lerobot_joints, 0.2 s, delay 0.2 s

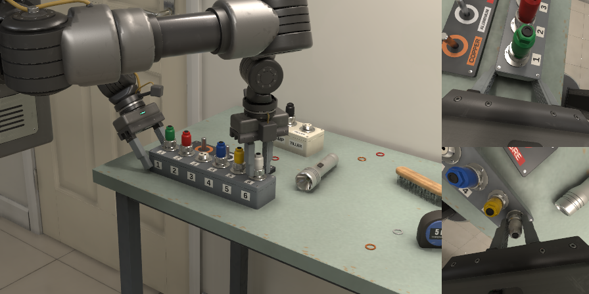R joints 93 25 -111 84 -70 4 79, 572 -225 71, 0 0 -100, 94 -33 0, 27. L joints 67 28 -90 93 -44 -5 63, 528 41 20, 9 -61 -79, -99 -14 0, 70. Torso joints 742. Base. Camera -449 -1148 723, 64 65 -40, 71 -70 1
{"right_j1.pos": 92.5, "right_j2.pos": 24.8, "right_j3.pos": -111.1, "right_j4.pos": 84.3, "right_j5.pos": -70.3, "right_j6.pos": 4.4, "right_j7.pos": 78.9, "right_grip.pos": 24, "left_j1.pos": 67.3, "left_j2.pos": 28.4, "left_j3.pos": -90.0, "left_j4.pos": 92.9, "left_j5.pos": -44.3, "left_j6.pos": -4.9, "left_j7.pos": 62.5, "left_grip.pos": 63, "t1.pos": 742.5, "forward.pos": 0.0, "left.pos": 0.0, "turn_left.pos": 0.0}

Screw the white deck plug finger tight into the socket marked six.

{"right_j1.pos": 92.5, "right_j2.pos": 24.8, "right_j3.pos": -111.4, "right_j4.pos": 84.2, "right_j5.pos": -69.9, "right_j6.pos": 4.4, "right_j7.pos": 114.2, "right_grip.pos": 0, "left_j1.pos": 67.1, "left_j2.pos": 28.4, "left_j3.pos": -89.9, "left_j4.pos": 92.7, "left_j5.pos": -44.3, "left_j6.pos": -4.8, "left_j7.pos": 62.2, "left_grip.pos": 54, "t1.pos": 743.8, "forward.pos": 0.2, "left.pos": 0.0, "turn_left.pos": 0.0}
